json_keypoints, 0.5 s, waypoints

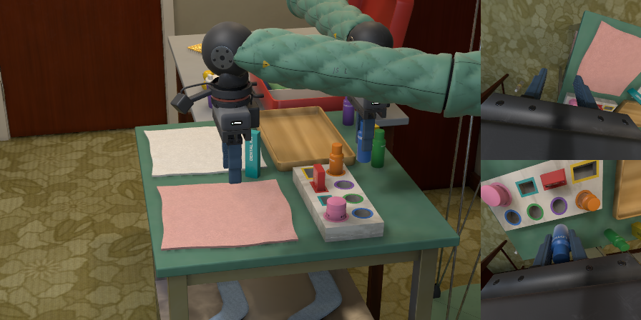R 522 217 131, 0 -1 -100, 0 -100 1, 29. L 835 454 213, 0 0 -100, 0 -100 0, 50. Camera 1027 1652 805, -15 -89 -43, -98 17 -1
{"right": {"points": [522.1, 217.7, 251.4, 521.9, 241.3, 131.2, 521.9, 192.3, 131.6]}, "left": {"points": [835.4, 454.1, 333.2, 834.9, 419.4, 213.2, 834.9, 489.0, 213.2]}}

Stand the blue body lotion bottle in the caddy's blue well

{"right": {"points": [554.8, 320.5, 227.5, 555.0, 341.9, 107.5, 555.1, 298.8, 107.5]}, "left": {"points": [834.5, 454.0, 332.9, 834.4, 419.2, 212.9, 834.4, 488.8, 212.9]}}
